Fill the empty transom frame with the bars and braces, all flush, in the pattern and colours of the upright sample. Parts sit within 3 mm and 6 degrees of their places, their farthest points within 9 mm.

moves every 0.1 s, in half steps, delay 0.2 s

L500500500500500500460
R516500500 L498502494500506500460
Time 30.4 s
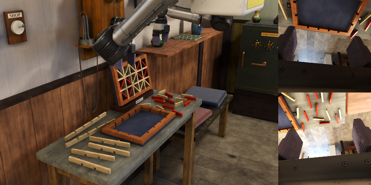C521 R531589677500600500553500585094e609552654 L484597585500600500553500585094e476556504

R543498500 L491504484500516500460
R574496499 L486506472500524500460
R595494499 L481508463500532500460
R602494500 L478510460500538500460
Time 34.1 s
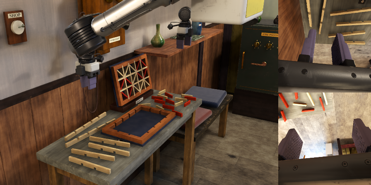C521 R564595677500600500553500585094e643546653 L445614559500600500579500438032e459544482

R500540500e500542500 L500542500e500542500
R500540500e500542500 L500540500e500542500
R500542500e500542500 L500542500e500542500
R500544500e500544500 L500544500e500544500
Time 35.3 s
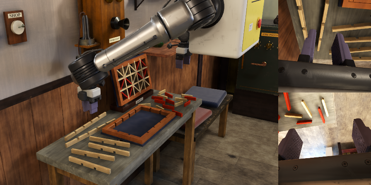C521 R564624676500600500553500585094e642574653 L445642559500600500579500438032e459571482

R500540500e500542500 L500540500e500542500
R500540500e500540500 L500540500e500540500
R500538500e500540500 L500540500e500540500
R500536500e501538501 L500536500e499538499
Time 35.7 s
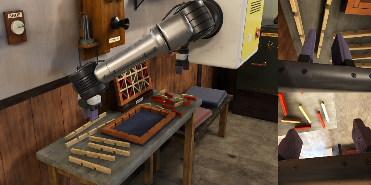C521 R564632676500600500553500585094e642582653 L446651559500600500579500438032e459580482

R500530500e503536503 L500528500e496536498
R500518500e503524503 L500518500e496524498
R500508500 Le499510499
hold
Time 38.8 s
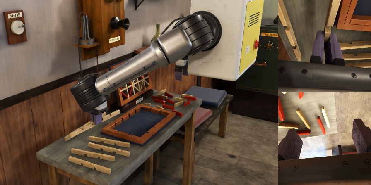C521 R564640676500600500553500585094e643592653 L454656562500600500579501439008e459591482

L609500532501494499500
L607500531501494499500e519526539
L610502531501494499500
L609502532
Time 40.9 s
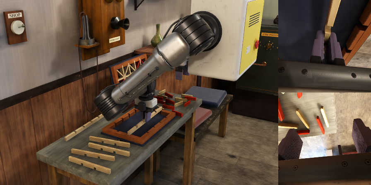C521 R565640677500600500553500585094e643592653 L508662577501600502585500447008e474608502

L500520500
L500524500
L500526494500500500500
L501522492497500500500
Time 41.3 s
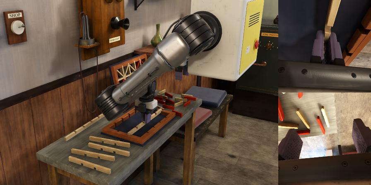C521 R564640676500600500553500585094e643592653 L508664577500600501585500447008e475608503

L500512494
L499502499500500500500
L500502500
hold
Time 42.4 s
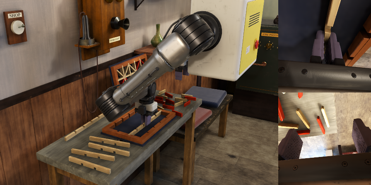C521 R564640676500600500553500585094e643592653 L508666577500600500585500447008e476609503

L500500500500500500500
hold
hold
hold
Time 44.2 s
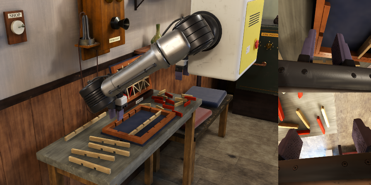C521 R564640676500600500553500585094e643592653 L470657574500600500586500450032e464596494

L403500493499498501500
L408502493
L417502494501498501500
L438504496
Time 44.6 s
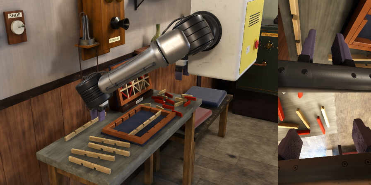C521 R564640676500600500553500585094e643592653 L449658572500600500587499451032e461592494

L459504496
L480504499
hold
L500500500
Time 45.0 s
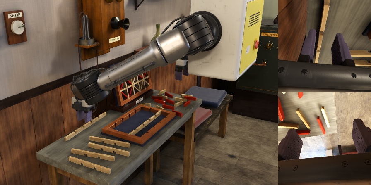C521 R564640676500600500553500585094e643592653 L435658571500600500587500451032e460590497

hold
L500504500500500500493
L503522503
L505542506
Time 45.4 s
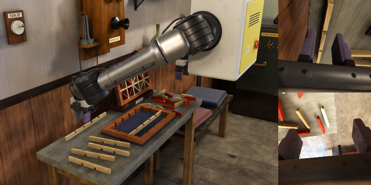C521 R564640676500600500553500585094e643592653 L434659571500600500587500451032e460590497

L505546506
L501536501
L500520500
hold
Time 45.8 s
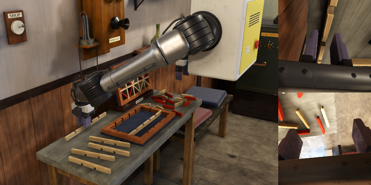C521 R564640676500600500553500585094e643592653 L435666572500600500587500451025e463593500

hold
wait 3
L500500500500500500475
hold
hold
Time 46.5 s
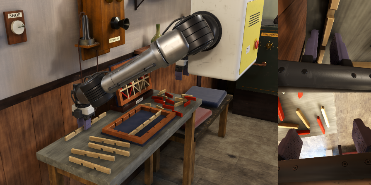C521 R564640676500600500553500585094e643592653 L435668572500600500587500451025e464594501

hold
hold
hold
hold
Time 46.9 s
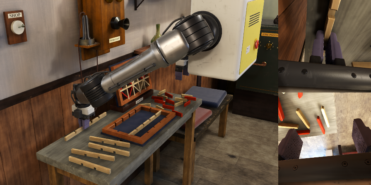C521 R564640676500600500553500585094e643592653 L435668572500600500587500451008e464594501

hold
L500470500
L503442500e478472482
L520438504
L546454507
L579474513500502497500
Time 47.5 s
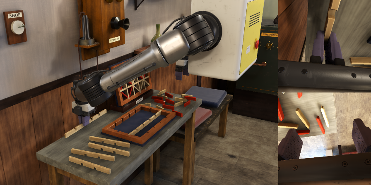C521 R565640676500600500553500585094e643592653 L435662572500600500587501451008e461592499

L597488516
L601498515501502499500
L601500515
L601500515501502499500
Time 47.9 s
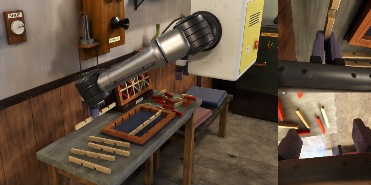C521 R564640676500600500553500585094e643592653 L450655575500600500587500451008e461591495

L602500516
L604502515501504499500
L600504516
L587510514e520520525
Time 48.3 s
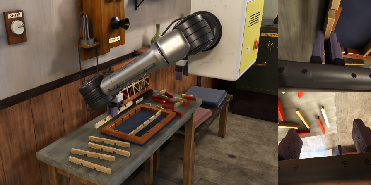C521 R564640676500600500553500585094e643592653 L471655578500600501586500450008e464596497

L572514511
L544516507501502499500
L521516503
L506510500
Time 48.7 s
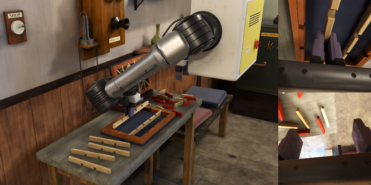C521 R564640676500600500553500585094e643592653 L490657581501600502586501448008e468601501

hold
hold
hold
hold
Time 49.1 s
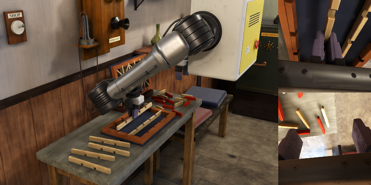C521 R564640676500600500553500585094e643592653 L493659581501600503585500448008e470602502

L499508499
L499516499
L498514494
L496506493
L495506491497500500500
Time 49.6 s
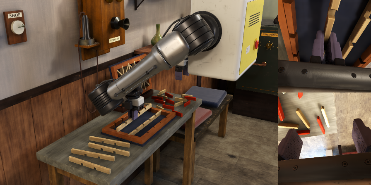C521 R564640676500600500553500585094e643592653 L493661581501600502585500448008e470603502

L496510493496500501500
L497512497
L500514500499500501500
L500520500
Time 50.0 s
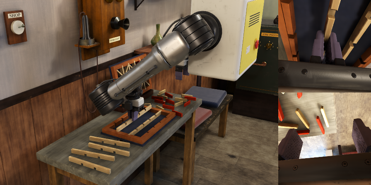C521 R564640677500600500553500585094e643592653 L493662581500600500585500448008e470603502

L501526499
L500528494
L501526492496500501500
L500516494
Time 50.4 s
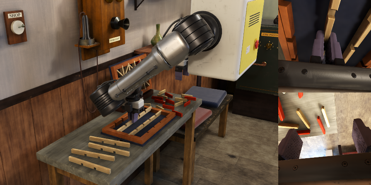C521 R564640676500600500553500585094e643592653 L493665581501600501585500448008e471604502

L500504500499500501500
hold
hold
hold
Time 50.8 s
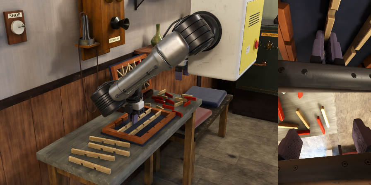C521 R564640676500600500553500585094e643592653 L493666581500600500585500448008e472605503

L500502500500500500524
hold
hold
hold
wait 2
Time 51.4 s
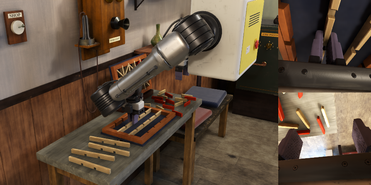C521 R564640676500600500553500585094e643592653 L493666581500600500585500448015e472605503

hold
hold
L500474500
L499450499500498500500
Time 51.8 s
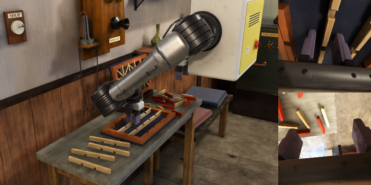C521 R564640676500600500553500585094e643592653 L493666581500600500585500448032e472605503

L492456491500488500500
L490480482500478500500
L487492474500470500500
L485496471499464499500
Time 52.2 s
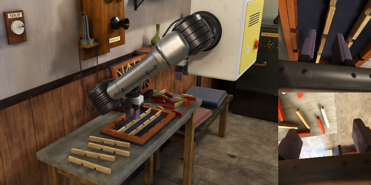C521 R564640677500600500553500585094e643592653 L492659579500600500588500453032e470603502

L481498469499462499500
L481498469499464501500
L482498468500464500500
L482500468500464500500
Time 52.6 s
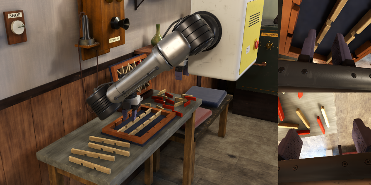C521 R564640676500600500553500585094e643592653 L488658573500600500597500477032e469604495

L482500468500464500500
L483502469500464500500e499500466
L483500469500462500500
L482500468500462500500
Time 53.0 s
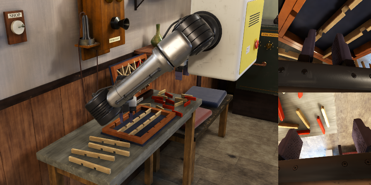C521 R564640676500600500553500585094e643592653 L484658566500600500600500503032e470605487

L482500468500464500500
L481500469500464500500
L481500469499464501500
L482500468499464501500
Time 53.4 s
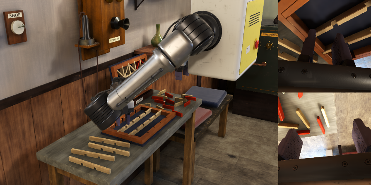C521 R564640676500600500553500585094e643592653 L481657560500600500595500530032e470605480

L483500469500464500500
L483502469500462500500
L481500469500462500500
L482500468500464500500
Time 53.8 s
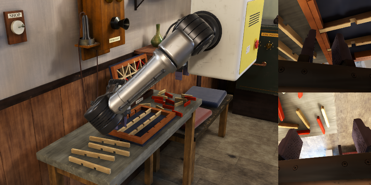C521 R564640676500600500553500585094e643592653 L477657553500600500583500555032e471606472

L482500468500464500500
L482502468500464500500
L481502469500464500500
L482502471500464500500
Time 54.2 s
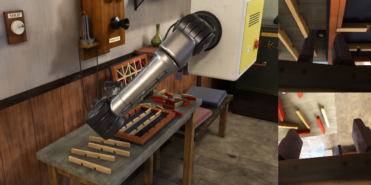C521 R564640676500600500553500585094e643592653 L473658546500600500565500576032e473606465

L483502472500466500500
L486502472500470500500
L488502481500476500500
L492504488500484500500e499496490
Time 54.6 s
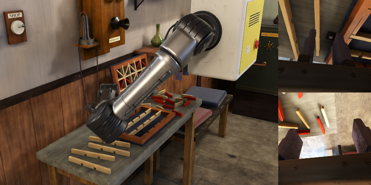C521 R564640676500600500553500585094e643592653 L469658540500600500544500590032e475606459

L496504496500492500500
hold
hold
L499522499500500500493
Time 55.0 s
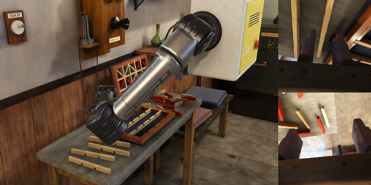C521 R564640676500600500553500585094e643592653 L468659537500600500534500594032e475606456

L496542501
L497546503500502500500
L499536501
L500522500
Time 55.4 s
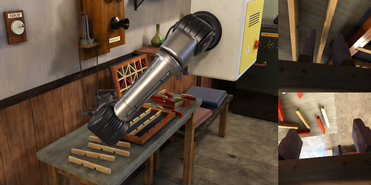C521 R564640676500600500553500585094e643592653 L467664537500600500534500594032e476607457

hold
hold
hold
hold
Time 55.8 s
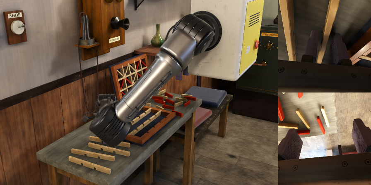C521 R564640676500600500553500585094e643592653 L467668538500600500535500594025e478608458

hold
L500500500500500500475
hold
hold
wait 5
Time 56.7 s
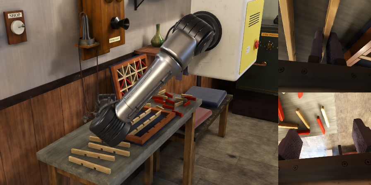C521 R564640676500600500553500585094e643592653 L467668538500600500535500594009e478608458

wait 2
L500470500
L503442503
L514438522500502500500
L533454546500504500500
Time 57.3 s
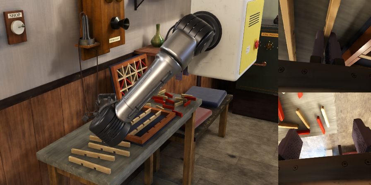C521 R564640676500600500553500585094e643592653 L467666538500600500535500594008e477608457

L554474573501506501500
L564490587500508503500e505526584
L568496595499508501500e509526594
L567498593500508500500
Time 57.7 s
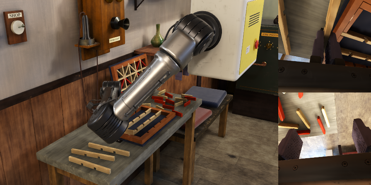C521 R564640676500600500553500585094e643592653 L473656546500600500537500593008e476609465

L567500593501508501500
L568502592501508501500
L568500592501508501500
L567498593501508501500
